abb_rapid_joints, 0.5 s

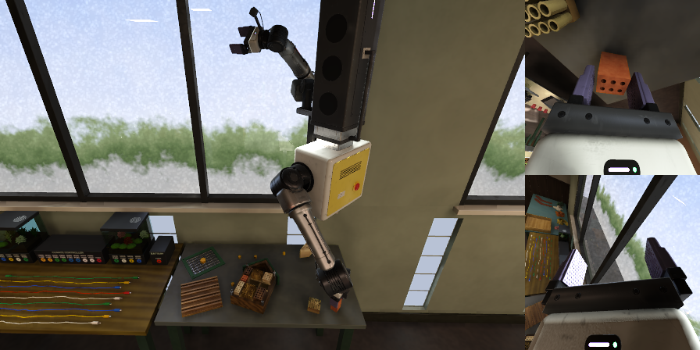R joints 142 -8 -60 60 56 -75 17, 400 175 1212, 90 44 -1, 36 -72 59, 94. L joints -50 8 -46 88 -39 -52 72, -146 35 61, 0 0 -100, 14 -99 0, 53. Torso joints 702. Base. Camera -566 891 1189, 67 -59 -44, -66 -75 0
T_ROB_R: MoveAbsJ [142.2,-7.8,-60.4,60.1,56.5,-74.6,17.0], vmax, fine, tool0;
T_ROB_R: g_MoveTo 94.0;
T_ROB_L: MoveAbsJ [-50.2,7.5,-46.1,87.9,-38.9,-52.0,72.4], vmax, fine, tool0;
T_ROB_L: g_MoveTo 52.7;
Set_torso [702.1];
Set_base [0.0,0.0,0.0];

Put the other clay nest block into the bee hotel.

T_ROB_L: MoveAbsJ [-50.1,7.5,-46.1,87.9,-38.8,-52.0,72.3], vmax, fine, tool0;
T_ROB_L: g_MoveTo 32.0;
